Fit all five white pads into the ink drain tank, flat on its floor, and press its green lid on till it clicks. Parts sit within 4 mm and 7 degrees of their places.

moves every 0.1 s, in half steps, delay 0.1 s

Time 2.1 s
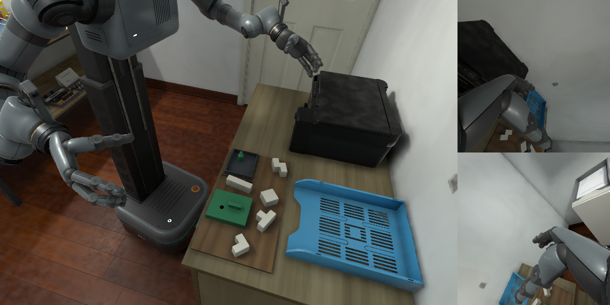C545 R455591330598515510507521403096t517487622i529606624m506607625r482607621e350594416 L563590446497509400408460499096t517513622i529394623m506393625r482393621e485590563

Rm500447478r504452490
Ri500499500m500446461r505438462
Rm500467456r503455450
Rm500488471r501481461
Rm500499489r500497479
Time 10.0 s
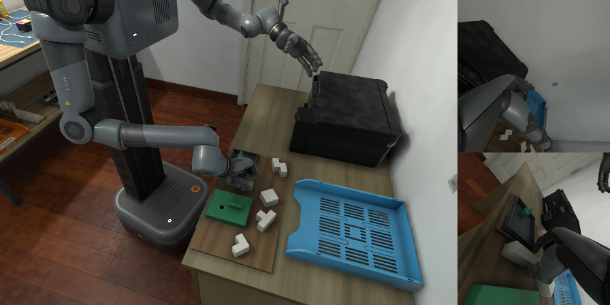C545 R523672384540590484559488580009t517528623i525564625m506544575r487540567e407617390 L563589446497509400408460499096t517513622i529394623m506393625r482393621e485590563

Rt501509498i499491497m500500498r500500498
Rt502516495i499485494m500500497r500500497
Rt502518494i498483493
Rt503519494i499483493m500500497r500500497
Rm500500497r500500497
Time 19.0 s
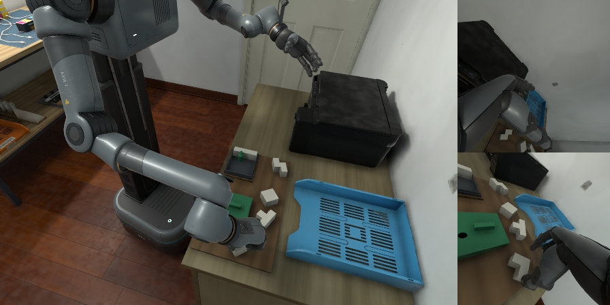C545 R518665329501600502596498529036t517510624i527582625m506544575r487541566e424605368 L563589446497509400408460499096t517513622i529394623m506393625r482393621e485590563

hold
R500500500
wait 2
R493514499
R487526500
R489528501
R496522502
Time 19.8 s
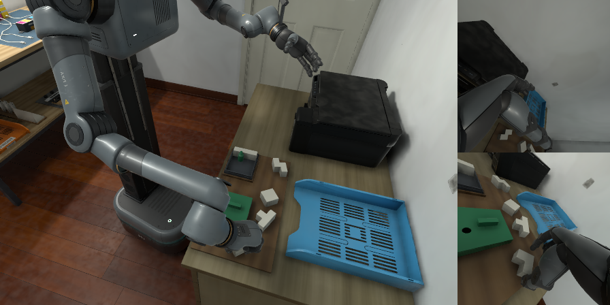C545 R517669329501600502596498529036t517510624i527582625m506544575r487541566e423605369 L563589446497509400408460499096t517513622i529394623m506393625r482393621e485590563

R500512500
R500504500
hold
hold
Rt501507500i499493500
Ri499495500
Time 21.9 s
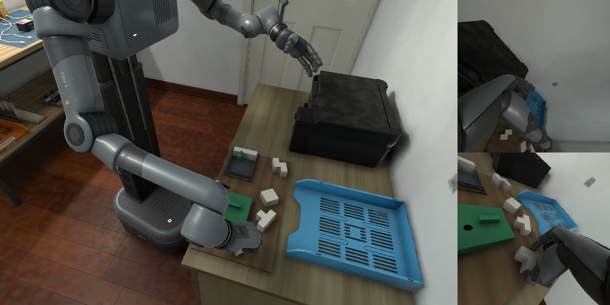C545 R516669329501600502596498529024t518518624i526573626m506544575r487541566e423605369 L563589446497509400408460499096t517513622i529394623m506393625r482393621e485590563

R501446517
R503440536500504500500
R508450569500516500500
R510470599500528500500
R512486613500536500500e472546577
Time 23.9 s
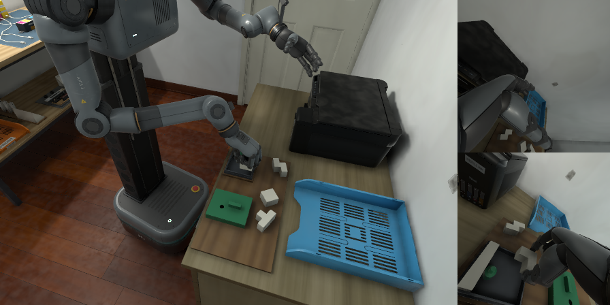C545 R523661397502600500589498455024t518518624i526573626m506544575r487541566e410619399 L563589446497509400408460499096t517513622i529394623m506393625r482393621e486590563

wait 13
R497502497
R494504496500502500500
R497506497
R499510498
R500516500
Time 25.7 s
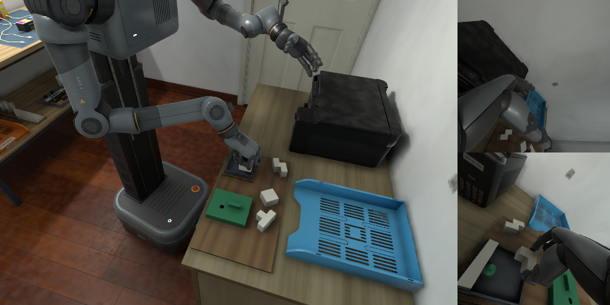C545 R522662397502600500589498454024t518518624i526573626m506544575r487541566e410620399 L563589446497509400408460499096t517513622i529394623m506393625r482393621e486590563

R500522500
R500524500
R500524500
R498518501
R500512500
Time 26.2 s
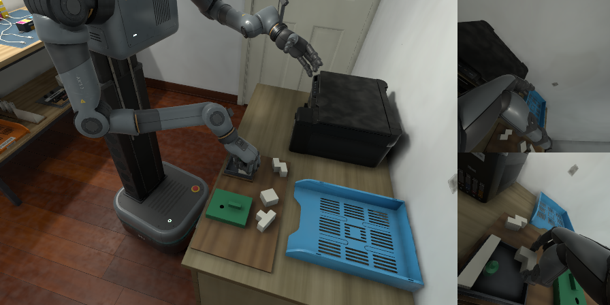C545 R522668396502600500589498454024t518518624i526573626m506544575r487541566e410620400 L563589446497509400408460499096t517513622i529394623m506393625r482393621e486590563

R500506500
R500502500
Rt500499499
hold
Rt500499498
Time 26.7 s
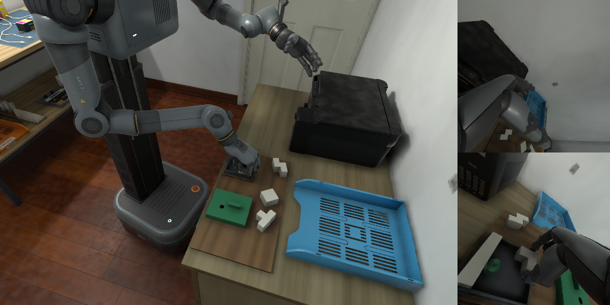C545 R522669396502600500589498454025t518517624i526573626m506544575r487541566e409620400 L563589446497509400408460499096t517513622i529394623m506393625r482393621e486590563

Rt501501499
Rt501503499
Rt501505500
Rt501507501
Rt500504502
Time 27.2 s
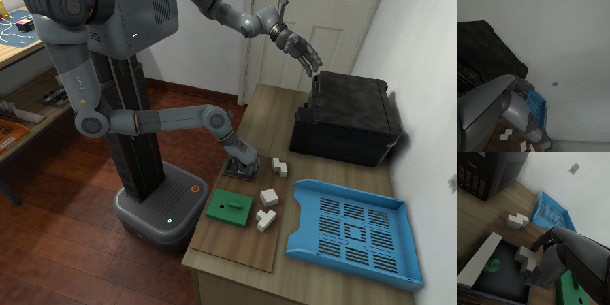C545 R522669396502600500589498454025t518516623i526572626m506544575r487541566e409620400 L563589446497509400408460499096t517513622i529394623m506393625r482393621e486590563

Rt500504502
hold
Rt501505500
Rt501505499
Rt501504499i500497500
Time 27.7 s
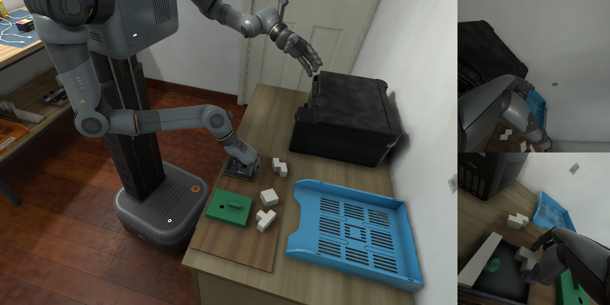C545 R522669396502600500589498454024t518517625i526573626m506544575r487541566e409620400 L563589446497509400408460499096t517513622i529394623m506393625r482393621e486590563

Rt500501500i500499500
Rt500499501i500500499
Rt500498501i500501500
Rt500498500i500502500
Rt500497499i500503500
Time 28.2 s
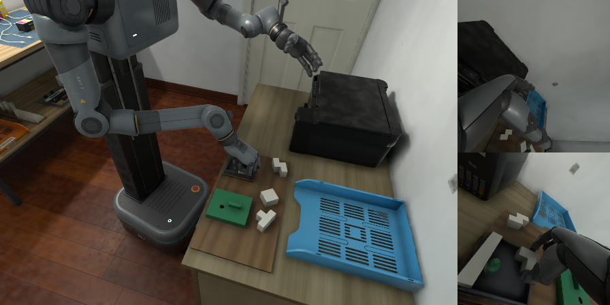C545 R522669396502600500589498454027t518516625i526574626m506544575r487541566e409620400 L563589446497509400408460499096t517513622i529394623m506393625r482393621e486590563

Rt500495499i501505499
Rt499495499i501508499
Rt499498499i500505499
Rt499500499i500501500
Rt499502499i500498500
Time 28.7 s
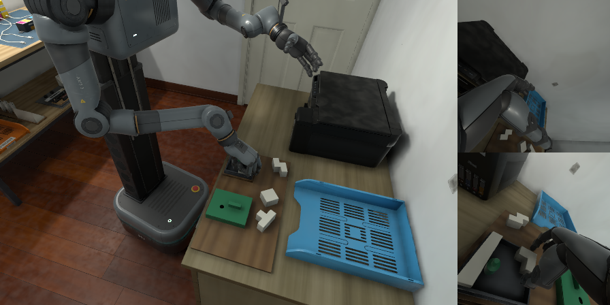C545 R522669396502600500589498454034t517512624i527581625m506544575r487541566e409620400 L563589446497509400408460499096t517513622i529394623m506393625r482393621e486590563

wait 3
R500490500t500497500i500502500
R503476501
R515456504496498502500i500502500e520494471
R535440510488492503500e545488459
R571450520475482507500e588480462
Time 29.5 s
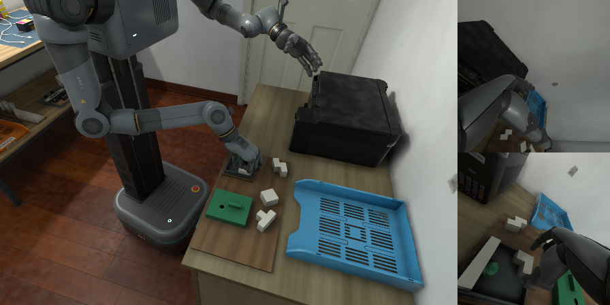C545 R523664397502600499589498455036t517510623i527582625m506544575r487541566e411619397 L563589446497509400408460500096t517513622i529394623m506393625r482393621e486590563

R603472532460474509500e625466460
R610492533453470508500e633452463
R598506527456472505500e615454487
R571522520469478503500
R544532515480486500500
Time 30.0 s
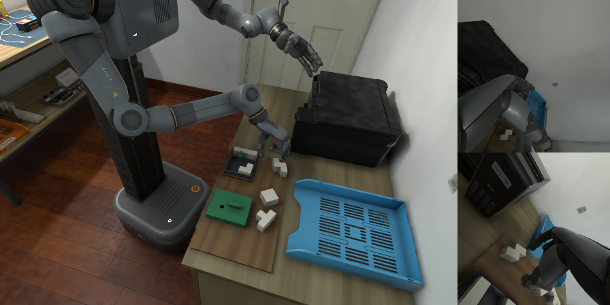C545 R548657403499594465597492477036t517510623i527582625m506544575r487541566e441610390 L563590446497509400408460499096t517513622i529394623m506393625r482393621e485590563

R521528508
R506522504497496499500
R500512500
hold
R498500501502500499500
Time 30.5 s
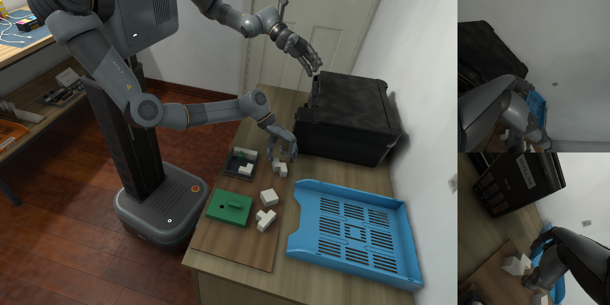C545 R554663405502590456598491485036t517510623i527582625m506544575r487541566e448607393 L563589446497509400408460499096t517513622i529394623m506393625r482393621e486590563

hold
R500500500
hold
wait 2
R500514500
R500528500
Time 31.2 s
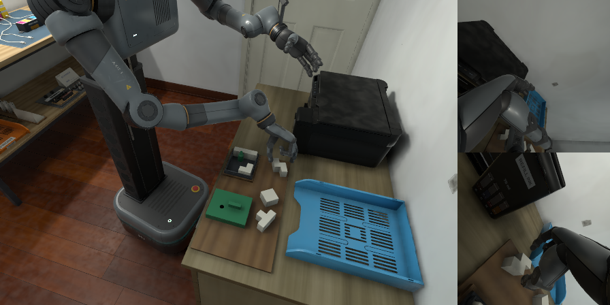C545 R554663405502590456598491485036t517510623i527582625m506544575r487541566e447607393 L563589446497509400408460499096t517513622i529394623m506393625r482393621e486590563

R500530500
R500522500
hold
hold
hold
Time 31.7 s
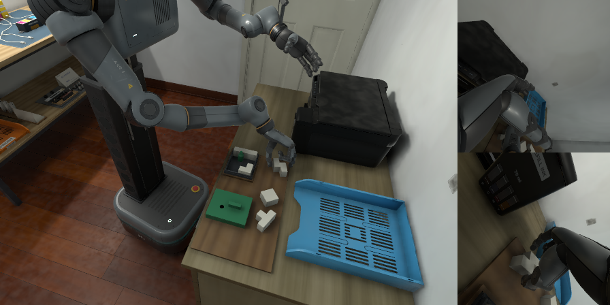C545 R554669405502590456598491485036t517510623i527582625m506544575r487541566e448607395 L563589446497509400408460499096t517513622i529394623m506393625r482393621e486590563

Rt501507500i499493500
Ri499496501
Ri500496501
Ri500495500
Ri499494500
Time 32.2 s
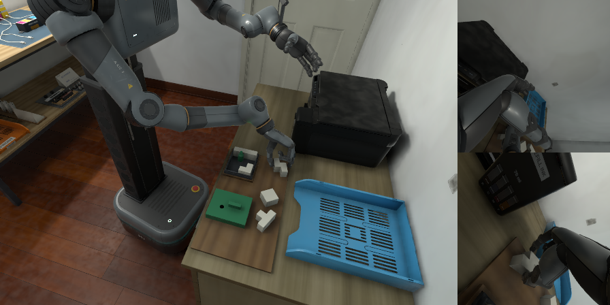C545 R554669405502590456598491485028t518516623i526578626m506544575r487541566e448607395 L563589446497509400408460499096t517513622i529394623m506393625r482393621e486590563

Ri499494500
Ri499494500
Rt500502501i499493500
Rt501504501
Rt501506501
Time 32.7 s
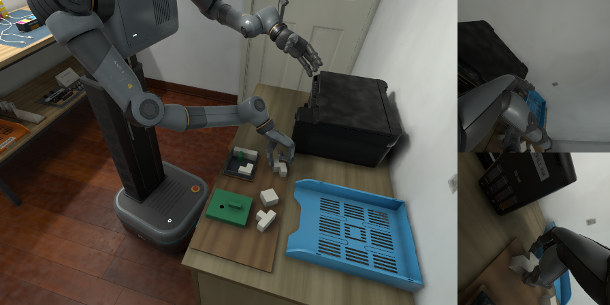C545 R554669405502590456598490485025t517515624i526571626m506544575r487541566e448607395 L563589446497509400408460499096t517513622i529394623m506393625r482393621e486590563

Rt502508500i500495499
Rt502510499
hold
R500494500
R500484500
R500466500
R496450500500496500500
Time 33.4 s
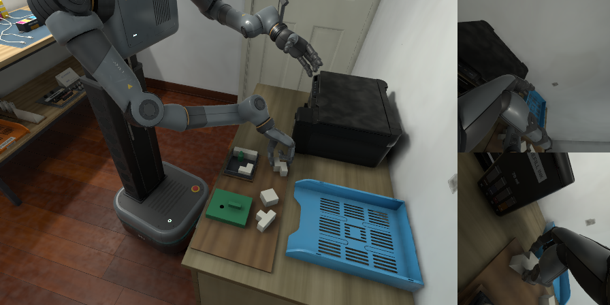C545 R554667405502590456598491485023t518518624i526572626m506544575r487541566e448607395 L563589446497509400408460499096t517513622i529394623m506393625r482393621e486590563

R471440500500484500500e464504455
R441438496500468500500
R422456494501444502500
R413478494501424502500
R413492494500414500500e405448379
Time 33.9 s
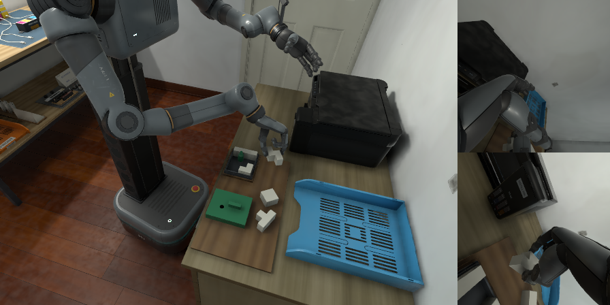C545 R544653404513590458599491510023t518518624i526573626m506544575r487541566e434608380 L563589446497509400408460500096t517513622i529394623m506393625r482393621e486590563

R416500495500410500500
R416506495501410502500
R416512495501416502500
R430524491501436502500
R449534490503456501500
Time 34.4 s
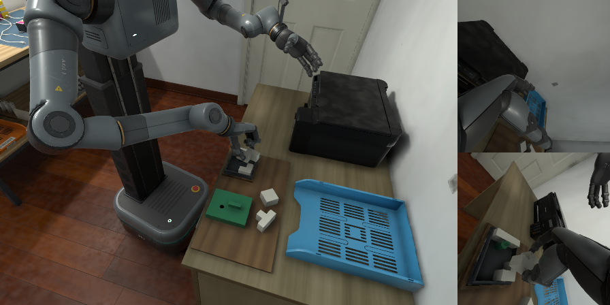C545 R522653404540589479561491579023t518518624i526573626m506544575r487541566e417586350 L563589446497509400408460500096t517513622i529394623m506393625r482393621e485590563

R472532493503478501500
R491522495501492502500
R497512499
R500504500501500502500
hold
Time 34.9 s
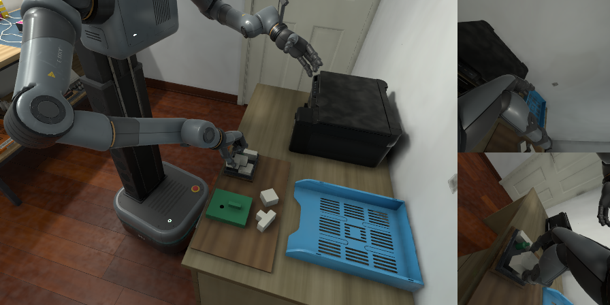C545 R515660403543590489543491590023t518518624i526573626m506544575r487541566e418577345 L563589446497509400408460499096t517513622i529394623m506393625r482393621e485590563

hold
hold
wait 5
R500504500499498498500
R501508502
R501514502497498499500
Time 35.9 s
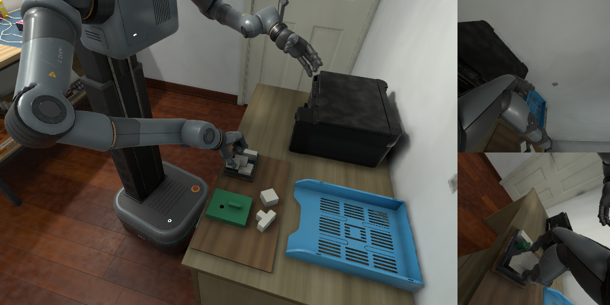C545 R515660402543590489543491590023t518518624i526573626m506544575r487541566e419577345 L563589446497509400408460499096t517513622i529394623m506393625r482393621e485590563

R500520500
R500526500
R500526500
R500522500
R500516500
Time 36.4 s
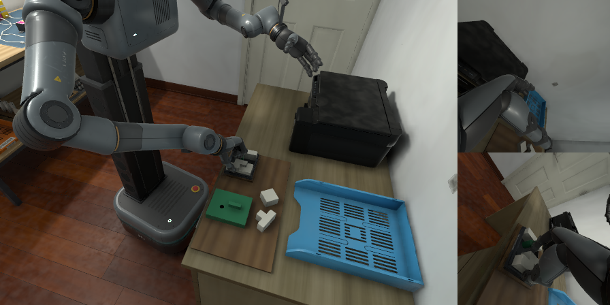C545 R515666403543589488542492590023t518518624i526573626m506544575r487541566e419581347 L563589446497509400408460499096t517513622i529394623m506393625r482393621e485590563

hold
hold
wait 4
Rt500499500i500497500
Rt500499500i500499500
Ri500501500
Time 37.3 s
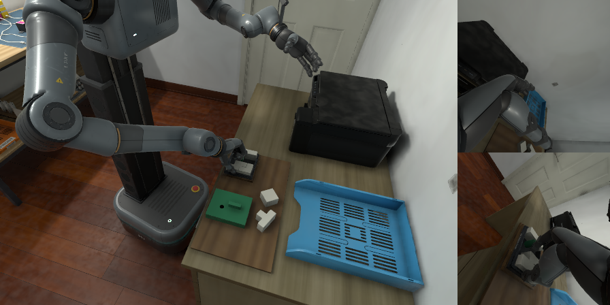C545 R515668403543589488542492590025t518517624i526573627m506544575r487541566e419582347 L563589446497509400408460499096t517513622i529394623m506393625r482393621e485590563

Rt500499500i500502500
Rt500498500i500503500
Rt500497500i500503500
Rt500493500i501508499
Rt499495499i500506498
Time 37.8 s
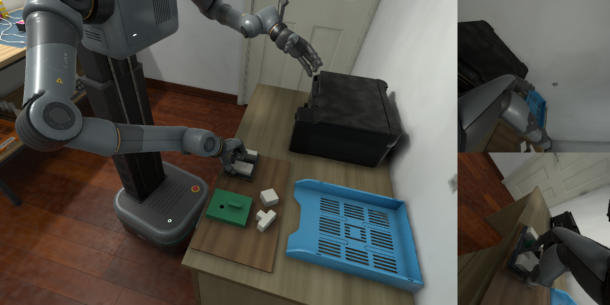C545 R515668403543589488542492590029t518514624i526577627m506544575r487541566e419582347 L563589446497509400408460499096t517513622i529394623m506393625r482393621e485590563

Rt499499499i500503498
hold
Ri500499500
Rt500501500
Ri500499500
Ri500499500
hold
R500496500t499497500i500503500
R500486500
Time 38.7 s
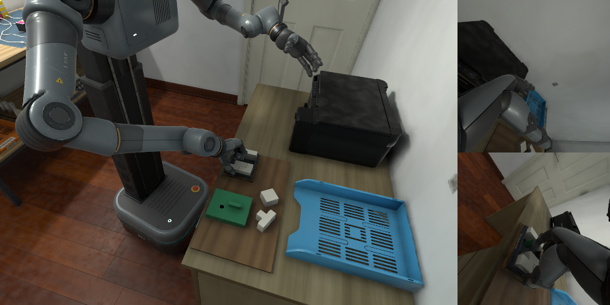C545 R515668403543589488542492590032t517513624i527580625m506544575r487541566e419582347 L563589446497509400408460499096t517513622i529394623m506393625r482393621e485590563

R502468490501508502500t500498500
R510448473502520504500
R519448456505540506500
R527464439508560512500
R529482434511574515500
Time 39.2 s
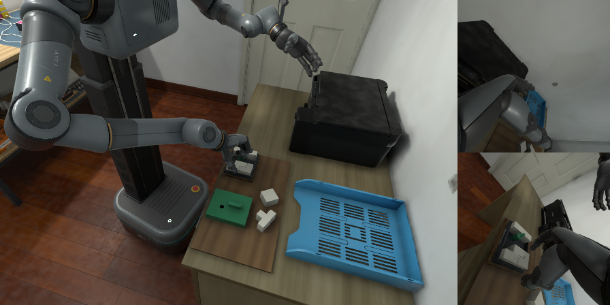C545 R518658395536592482561491579036t517510624i527583625m506544575r487541566e415581346 L563589446497509400408460500096t517513622i529394623m506393625r482393621e485590563

R529492434512578512500e485556535
R526496437513580509500
R525498440515580509500
R523500441516580506500
R523500441515580504500
